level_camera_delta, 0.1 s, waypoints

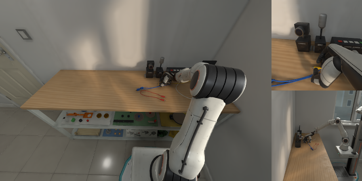R 236 599 696, -50 86 11, 25 2 97, 10, tips 24 44 155, 25 90 157, 9 61 105, -14 57 94, -30 55 85. Base. Camera 614, 0 71 71, 100 0 0

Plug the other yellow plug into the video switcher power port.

R493516500500508499499t500501499i500499499m500500500r500500500l500501499 B500500500
